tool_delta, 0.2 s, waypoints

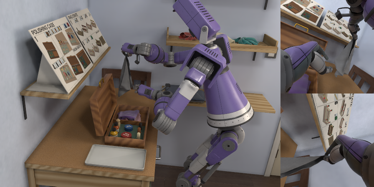R -69 480 1756, -10 60 79, -87 -43 22, 0, tips 15 40 123, 17 53 125, 6 45 63, -10 43 56. L 26 651 1594, -38 34 86, 88 43 21, 18, tips 15 -24 124, 15 -69 125, 6 -44 74, -10 -40 66. Base. Camera 826, 2 39 92, 100 -5 0

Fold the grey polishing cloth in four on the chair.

R500500500500502501500t502517493i503484493m500500500r500499502 L500500501500500500499t501500500i500501500m500500499r500500500 B500500500
